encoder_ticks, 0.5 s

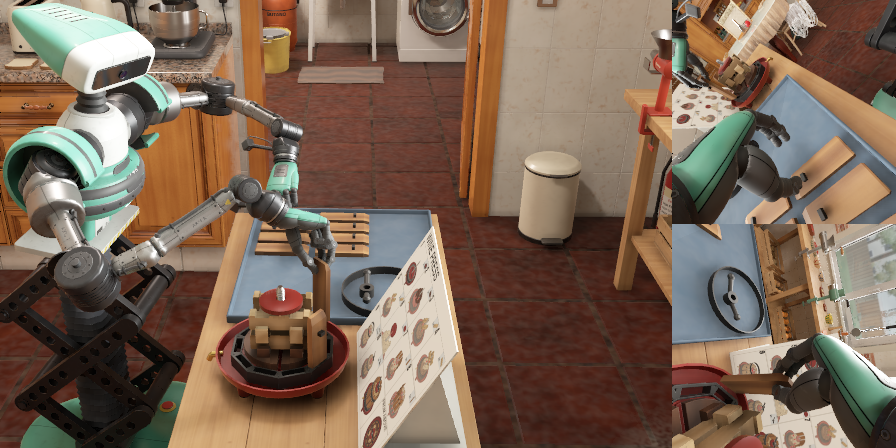R joints 65 52 -43 104 57 -68 -17, 611 -230 201, 38 -28 -88, 67 74 5, 7, tips 15 35 124, 24 57 126, 6 58 125, -10 43 56, -22 42 51. L joints 73 67 -71 115 108 -58 -55, 438 145 102, 12 -8 -99, 1 100 -8, 51, tips 15 -14 125, 24 -80 125, 6 -79 125, -10 -41 66, -22 -40 59. Torso joints 227. Base. Camera 900 -1619 1030, -16 87 -46, 98 18 0
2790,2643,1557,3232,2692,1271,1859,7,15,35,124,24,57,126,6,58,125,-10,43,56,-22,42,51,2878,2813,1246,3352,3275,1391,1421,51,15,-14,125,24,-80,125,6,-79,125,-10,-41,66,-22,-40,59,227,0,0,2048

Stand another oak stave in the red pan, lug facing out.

2791,2661,1541,3227,2678,1279,1866,0,17,50,119,22,46,122,6,51,122,-11,42,56,-22,42,50,2863,2804,1161,3352,3197,1449,1541,51,15,-14,125,24,-80,125,6,-80,125,-10,-41,66,-21,-40,60,227,0,0,2048
